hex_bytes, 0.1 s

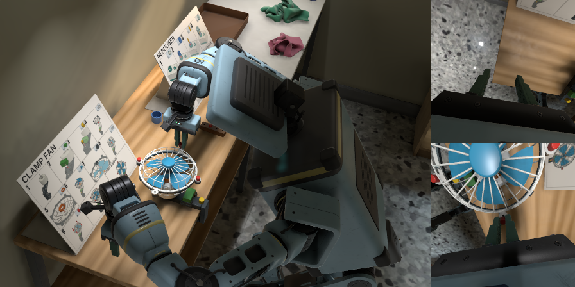R -24 1146 1220, 0 100 1, -94 0 33, 11. L -165 1151 816, -1 100 0, 34 0 94, 53. Base. Camera 1303, 5 68 73, 100 -8 0

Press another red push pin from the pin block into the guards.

800807828800800800FF5800800800800800800848800800800
